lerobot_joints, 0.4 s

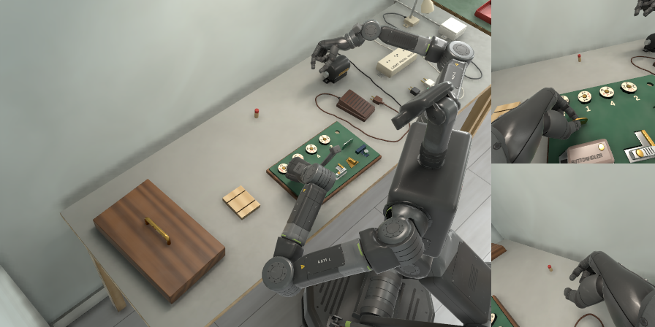R joints 104 95 -90 101 120 -46 23, 481 -418 182, 14 69 -71, 98 -20 0, 7, tips 15 31 124, 15 63 125, 6 43 74, -10 40 66, -22 39 60. L joints 64 29 -68 131 38 -79 83, 379 -48 55, -14 -43 -89, -96 28 2, 0, tips 15 -39 124, 17 -52 125, 7 -45 62, -10 -43 56, -22 -41 51. Torso joints 191. Base. Camera 191 958 1406, 23 -56 -80, -91 -41 3
{"right_j1.pos": 103.9, "right_j2.pos": 94.8, "right_j3.pos": -89.9, "right_j4.pos": 100.7, "right_j5.pos": 120.0, "right_j6.pos": -46.3, "right_j7.pos": 22.5, "right_grip.pos": 7, "right_thumb_x.pos": 15.2, "right_thumb_y.pos": 30.9, "right_thumb_z.pos": 124.4, "right_index_x.pos": 15.3, "right_index_y.pos": 62.7, "right_index_z.pos": 125.4, "right_middle_x.pos": 6.5, "right_middle_y.pos": 43.1, "right_middle_z.pos": 73.7, "right_ring_x.pos": -9.6, "right_ring_y.pos": 39.9, "right_ring_z.pos": 66.0, "right_little_x.pos": -21.7, "right_little_y.pos": 39.2, "right_little_z.pos": 59.7, "left_j1.pos": 63.8, "left_j2.pos": 28.6, "left_j3.pos": -68.2, "left_j4.pos": 130.9, "left_j5.pos": 38.3, "left_j6.pos": -79.0, "left_j7.pos": 82.5, "left_grip.pos": 0, "left_thumb_x.pos": 15.3, "left_thumb_y.pos": -39.4, "left_thumb_z.pos": 124.4, "left_index_x.pos": 16.5, "left_index_y.pos": -52.3, "left_index_z.pos": 125.3, "left_middle_x.pos": 6.5, "left_middle_y.pos": -45.1, "left_middle_z.pos": 62.3, "left_ring_x.pos": -10.2, "left_ring_y.pos": -43.1, "left_ring_z.pos": 55.8, "left_little_x.pos": -21.7, "left_little_y.pos": -41.4, "left_little_z.pos": 50.8, "t1.pos": 191.4, "forward.pos": 0.0, "left.pos": 0.0, "turn_left.pos": 0.0}

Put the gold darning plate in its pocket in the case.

{"right_j1.pos": 103.9, "right_j2.pos": 94.8, "right_j3.pos": -90.0, "right_j4.pos": 100.6, "right_j5.pos": 120.1, "right_j6.pos": -46.3, "right_j7.pos": 22.4, "right_grip.pos": 7, "right_thumb_x.pos": 15.2, "right_thumb_y.pos": 30.8, "right_thumb_z.pos": 124.4, "right_index_x.pos": 15.1, "right_index_y.pos": 62.6, "right_index_z.pos": 125.4, "right_middle_x.pos": 6.4, "right_middle_y.pos": 43.3, "right_middle_z.pos": 73.0, "right_ring_x.pos": -9.7, "right_ring_y.pos": 39.9, "right_ring_z.pos": 66.0, "right_little_x.pos": -21.6, "right_little_y.pos": 39.2, "right_little_z.pos": 59.7, "left_j1.pos": 59.2, "left_j2.pos": 33.4, "left_j3.pos": -65.2, "left_j4.pos": 130.1, "left_j5.pos": 41.1, "left_j6.pos": -69.2, "left_j7.pos": 81.1, "left_grip.pos": 0, "left_thumb_x.pos": 17.0, "left_thumb_y.pos": -47.4, "left_thumb_z.pos": 122.0, "left_index_x.pos": 17.6, "left_index_y.pos": -44.1, "left_index_z.pos": 122.3, "left_middle_x.pos": 6.5, "left_middle_y.pos": -45.1, "left_middle_z.pos": 62.2, "left_ring_x.pos": -10.5, "left_ring_y.pos": -42.6, "left_ring_z.pos": 56.0, "left_little_x.pos": -21.3, "left_little_y.pos": -41.4, "left_little_z.pos": 50.9, "t1.pos": 191.3, "forward.pos": -0.1, "left.pos": -0.1, "turn_left.pos": 0.0}
